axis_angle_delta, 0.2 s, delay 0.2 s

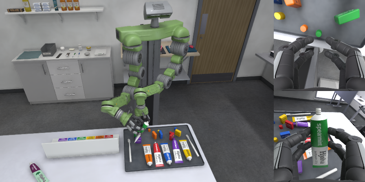R 487 -323 178, 68 61 -40, 73 -63 28, 31, tips 19 -24 146, 18 24 146, -18 26 147, -18 -26 146. L 330 -249 65, 1 5 -100, -18 -98 -5, 25, tips 19 20 146, 18 -20 146, -18 -21 147, -18 20 146. Base. Camera 1247 -691 1005, -76 34 -55, 41 91 -1

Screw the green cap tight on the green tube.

right position: -0.4 0.5 0.6; rotation: 0.51 -0.80 0.33 2.4; gripper: 1.6; thumb: 0.0 1.2 -0.4; index: 0.0 -1.5 -0.5; middle: 0.0 -1.9 -0.6; ring: 0.0 1.8 -0.6
left position: 0.0 0.2 0.0; rotation: -0.99 -0.07 0.11 0.5; gripper: 2.5; thumb: 0.0 0.0 0.0; index: 0.0 0.0 0.0; middle: 0.0 0.0 -0.1
